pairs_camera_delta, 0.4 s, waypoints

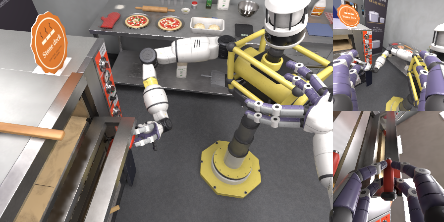R -176 140 1141, -47 14 -87, 84 -22 -49, 10, tips 32 -16 232, 29 20 233, -29 11 233, -29 -9 233. L 372 -76 817, -62 -45 64, 74 -60 30, 202, tips 30 117 235, 29 -117 234, -29 -117 234, -29 117 234. Camera 2109, 0 -64 -77

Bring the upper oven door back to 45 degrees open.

R: position x=+2 y=-42 z=-51 rotation rx=-5.2 ry=+13.6 rz=-9.9 grip=-10 thumb thumb_x=-2 thumb_y=+25 thumb_z=-12 index index_x=+0 index_y=-38 index_z=-20 middle middle_x=+0 middle_y=-36 middle_z=-21 ring ring_x=+0 ring_y=+35 ring_z=-20 | L: position x=+1 y=+0 z=+0 rotation rx=-0.1 ry=+0.0 rz=+0.0
